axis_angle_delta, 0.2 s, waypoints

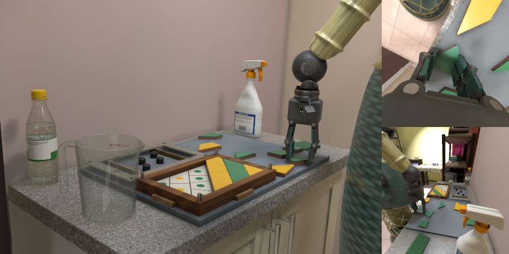R 479 -149 42, 0 1 -100, 85 53 0, 43. Camera -199 655 339, 81 -54 -23, -54 -84 3

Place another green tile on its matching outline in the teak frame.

position: -0.1 0.5 2.1; rotation: 0.01 0.01 1.00 1.5; gripper: 3.3
